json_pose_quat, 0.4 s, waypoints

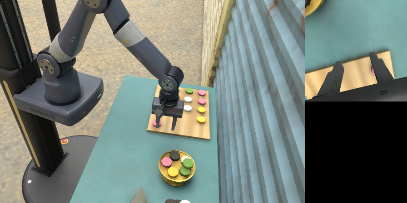R 528 -3 79, 0 0 -100, -97 -22 0, 48. Base. Camera 699 -669 792, -25 71 -65, 93 37 5
{"arm": {"position": [0.528, -0.003, 0.079], "rotation": [0.002, -0.782, 0.623, 0.002], "gripper": 0.048}, "base": [0.000, 0.000, 0.000]}

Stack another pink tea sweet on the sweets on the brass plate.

{"arm": {"position": [0.476, 0.050, 0.050], "rotation": [0.001, -0.785, 0.620, 0.002]}}
